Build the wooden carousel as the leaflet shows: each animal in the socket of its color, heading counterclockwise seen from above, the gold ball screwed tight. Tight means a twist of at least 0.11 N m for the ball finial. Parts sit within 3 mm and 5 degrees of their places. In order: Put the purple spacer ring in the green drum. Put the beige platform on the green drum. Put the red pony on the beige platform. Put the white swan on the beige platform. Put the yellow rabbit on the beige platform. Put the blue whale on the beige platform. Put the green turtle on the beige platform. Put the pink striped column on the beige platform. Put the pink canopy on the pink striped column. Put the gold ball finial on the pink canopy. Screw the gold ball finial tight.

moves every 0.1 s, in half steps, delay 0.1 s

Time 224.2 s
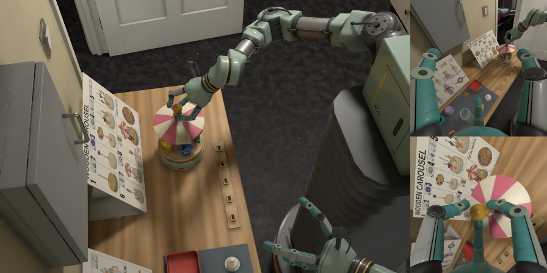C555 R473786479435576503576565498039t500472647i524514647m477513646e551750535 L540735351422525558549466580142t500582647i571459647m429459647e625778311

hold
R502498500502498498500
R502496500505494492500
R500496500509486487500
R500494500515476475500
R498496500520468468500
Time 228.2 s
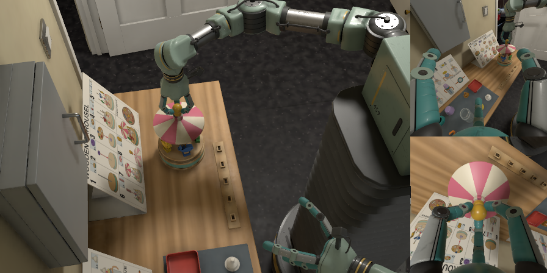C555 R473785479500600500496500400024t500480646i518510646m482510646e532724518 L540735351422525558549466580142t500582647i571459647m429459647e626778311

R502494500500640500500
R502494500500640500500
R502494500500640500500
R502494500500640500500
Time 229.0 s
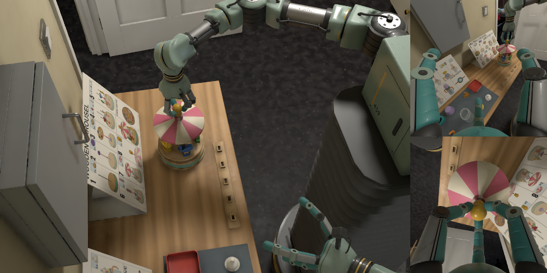C555 R473785479500600500401500514024t500480646i518509646m482510646e532716517 L540735351422525558549466580142t500582647i571459647m429459647e626778311

R502494500500640500500
R502494502500640500500
R502496500500640500500
R502496500500640500500
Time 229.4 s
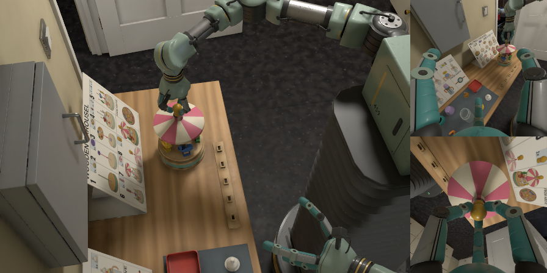C555 R473785479500600500444500583024t500480646i518509646m482510646e531712516 L540735351422525558549466580142t500582647i571459647m429459647e626778311

R504496500500640500500
R502496502500632500500
R504496502500592500500
R504494502500548500500
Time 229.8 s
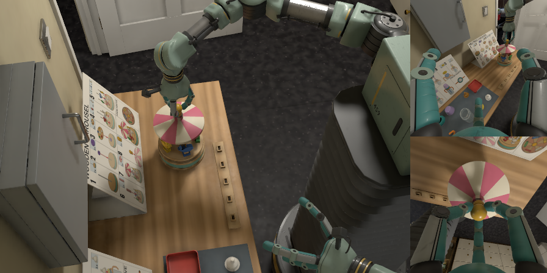C555 R473785479500600500521500598024t500480646i517510646m482510646e531708515 L540735351422525558549466580142t500582647i571459647m429459647e626778311

Rt500513494i482490491m517491491
Rt500511495i485492493m513492493
hold
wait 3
R504492502
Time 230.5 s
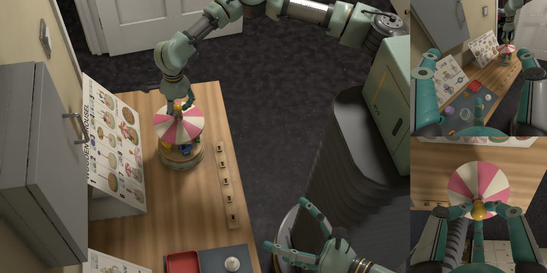C555 R473785479500600500533500594025t500480646i518510646m482510646e531707515 L540735351422525558549466580142t500582647i571459647m429459647e626778311

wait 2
R504492502t500506498i492496497m507496497
R504490502500498500500t500501500i499500500m501500500
R504490502500496500500t500499500i501501500m499501500
R504492502500486500500t500498499i502501499m498501499
R504494502500448500500t500497499i503502499m497502499
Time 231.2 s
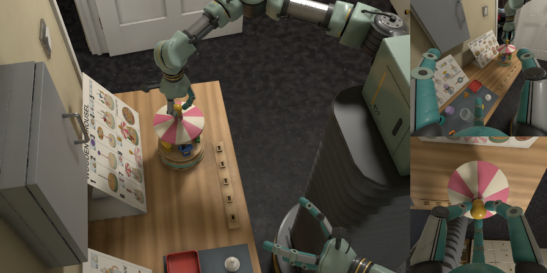C555 R473784479500600500531500595029t500477647i519511647m481511646e531706515 L540735351422525558549466580142t500582647i571459647m429459647e626778311

R504498500500406500500
R504500500500376500500m499501500
R502500500500364500500
R502498500500360500500i501501500m499501500
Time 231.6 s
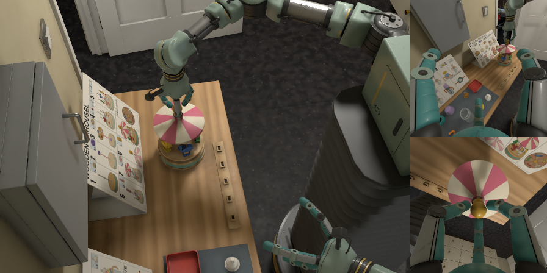C555 R473784479500600500478500598034t500475646i522512646m478512646e531709516 L540735351422525558549466580142t500582647i571459647m429459647e626778311

R502498502500360500500t500499500m499501501e500522498
R504498502500360500500
R504498502500360500500
R502496500498360500500
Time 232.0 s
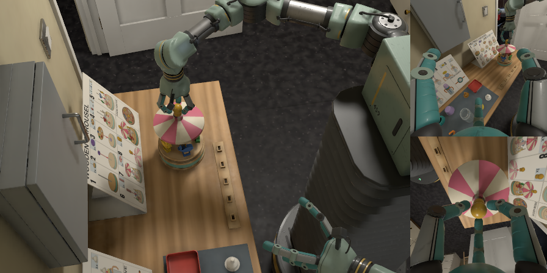C555 R473784480500600500413500549036t500474646i523513646m477513646e532713517 L540735351422525558549466580142t500582647i571459647m429459647e625779311

R502496500498362500500
R502498500500362500500
R502498500500360500500
R504498500500360500500
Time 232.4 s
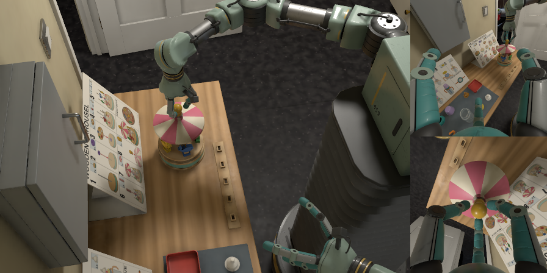C555 R473784480500600500405500468037t500474646i523513646m477513647e532717518 L540735351422525558549466580142t500582647i571459647m429459647e625779311

R502498500500360500500
R504498500500360500500
R502498500500360500500
R502496500500360500500
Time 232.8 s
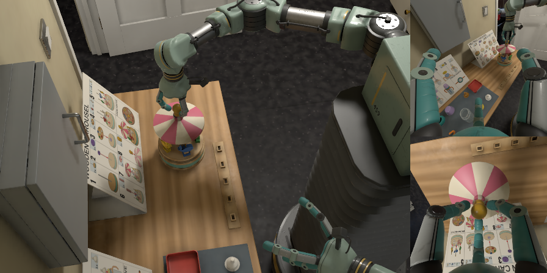C555 R473784479501600500460500408037t500474646i523513646m477513647e532722518 L540735351422525558549466580142t500582647i571459647m429459647e625779311

R502498500500362500500
R504496502500362500500e499516492
R504498502500360500500
R504496502498360500500
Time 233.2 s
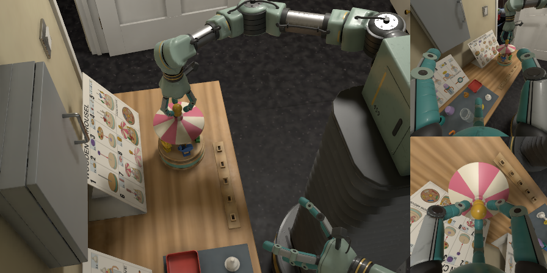C555 R473784479501600500541500409037t500474646i523513646m477513647e532725517 L540735351422525558549466580142t500582647i571459647m429459647e625779311

R502498500498360500500
R502498500498360500500
R502498500500360502500
R504498500500360502500
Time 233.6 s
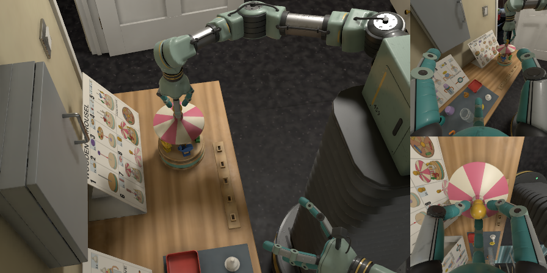C555 R473784480501600500595499469037t500474646i523513646m477513647e533729517 L540735351422525558549466580142t500582647i571459647m429459647e626778311

R504498500500360502500
R504498500500362500500
R502496502500368500500
R502496500500408500500
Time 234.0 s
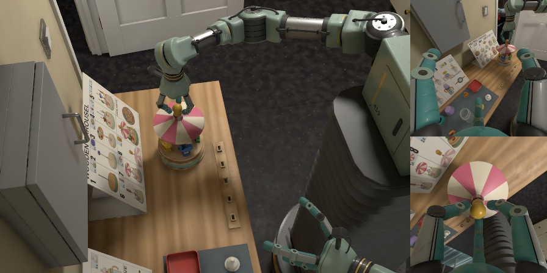C555 R473784479500600500587500550037t500474646i523513646m477513647e533732516 L540735351422525558549466580142t500582647i571459647m429459647e626778311

R502496500500452500500
hold
hold
hold
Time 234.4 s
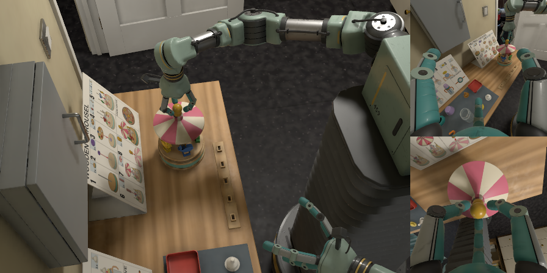C555 R473784479500600500568499574037t500474646i523513646m477513647e533734515 L540735351422525558549466580142t500582647i571459647m429459647e626778311

hold
hold
R502498500
R502500500
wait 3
Rt500503500i497499500m503498500
R502498500500502500500t500504500i496498500m504497500
R502498502500504500500m504497500
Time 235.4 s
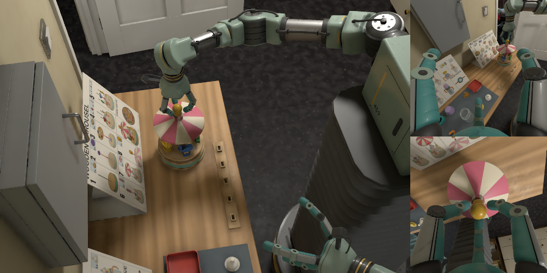C555 R473785479500600500568499574035t500474646i522513646m478513647e533734515 L540735351422525558549466580142t500582647i571459647m429459647e626778311

R502498502500514502500t500504500i496498500m504497500
R504496502500552502500t500499500i496498500m501500500
R504498500500594502500t500501499i498499499m504498498
R504496500500624500500t500507497i491495496m511494495
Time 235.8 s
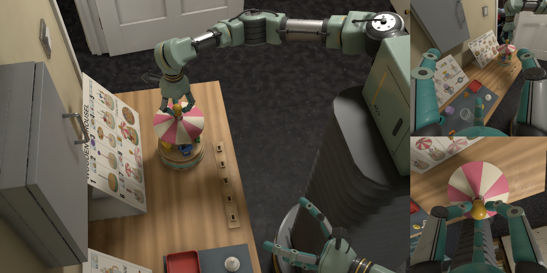C555 R473785479500600500575500567029t500477646i519511647m481511647e533734515 L540735351422525558549466580142t500582647i571459647m429459647e626778311

R502498500500636500500t500514494i484491491m517489490
R502496502500640500500t500517493i480489488m520487488
R502496502500640500500
R502494502500640500500
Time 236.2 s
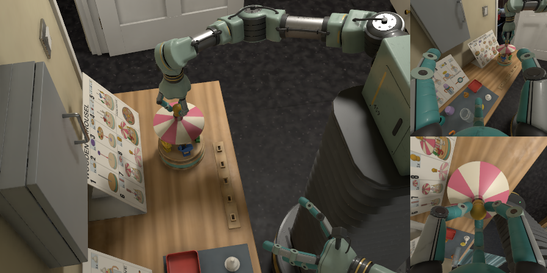C555 R473785479500600500600500496025t500479645i517510646m483511646e533731516 L540735351422525558549466580142t500582647i571459647m429459647e626778311

R502494502500640500500t500515493
R504494502502640500500m519487488
R504494502502640500500
R502494502502640500500
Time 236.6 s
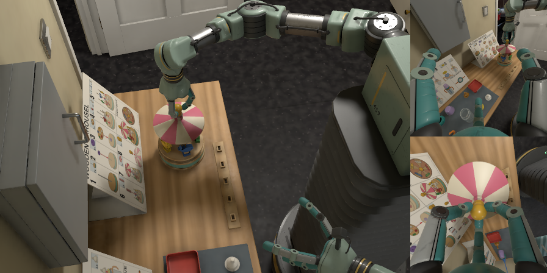C555 R473785479501600500564500423025t500479645i517510646m483511646e533728517 L540735351422525558549466580142t500582647i571459647m429459647e626778311

R502494502500640502500
R504494502500640502500e494472497
R504494502500640502500
R504496502500640500500
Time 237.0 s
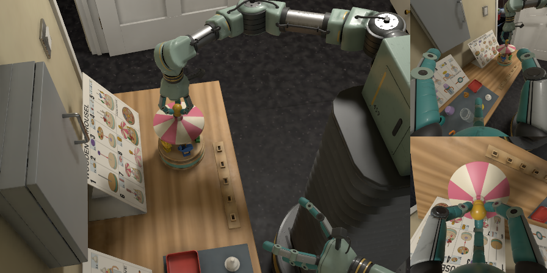C555 R473785479500600501486501401025t500479645i517510646m483511646e532724517 L540735351422525558549466580142t500582647i571459647m429459647e626779311

R504496502500640500500
R504494502500640500500
R504496502500638500500m519486488
R504496502500638500500
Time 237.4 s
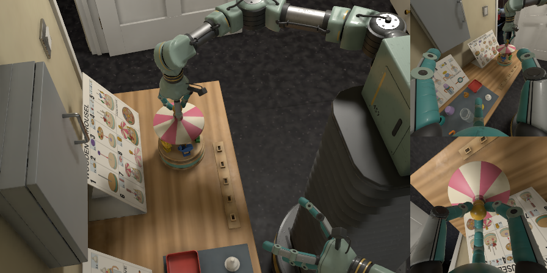C555 R473785479500600501417501444025t500479645i517510646m483511646e532719517 L540735351422525558549466580142t500582647i571459647m429459647e625779311

R504496502500640500500
R504496502500640500500
R504496502500640500500
R504496502500640500500
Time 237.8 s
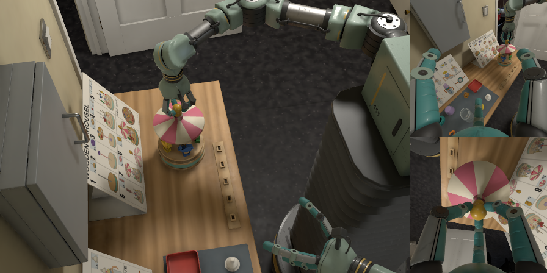C555 R473785479501600500403501524025t500479645i517510646m483510646e532716517 L540735351422525558549466580142t500582647i571459647m429459647e625779311

R504496500502640500500
R504496500502640500500m518486489e494472483
R504496500502640500500
R504496500500640502500
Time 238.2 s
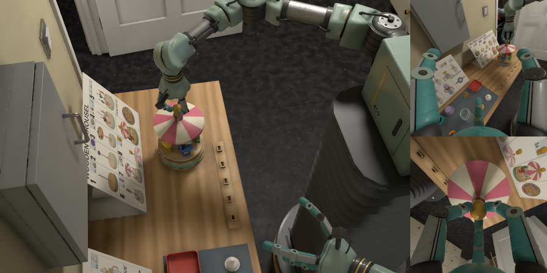C555 R473785479501600500453500588024t500479645i517510645m483510646e531712516 L540735351422525558549466580142t500582647i571459647m429459647e625779311

R504496500500632502500
R504496500500592502500
R504496500500548500500
hold
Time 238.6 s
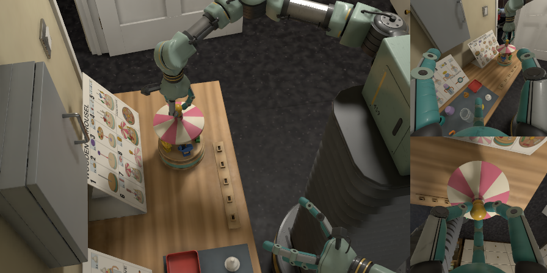C555 R473785479500600500527500596024t500479646i517510645m483510646e531707515 L540735351422525558549466580142t500582647i571459647m429459647e626778311

Rt500510496i487492494m512489493
hold
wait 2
R504494500500498500500t500506498i493496497m506495497
Rt500501500i499500500m501500500
